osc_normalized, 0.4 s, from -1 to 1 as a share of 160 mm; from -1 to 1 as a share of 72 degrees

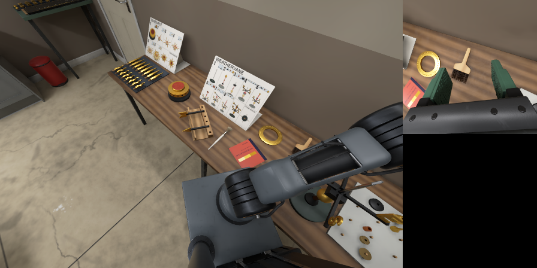R 185 -586 292, 59 -26 -77, -48 -88 -7, 66. Base. Camera 11 151 786, 52 -12 -85, -22 -98 0

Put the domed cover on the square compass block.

[-0.005, -0.002, 0.002, 0.000, 0.000, 0.000, -0.40, -0.461, 0.035, -0.129]
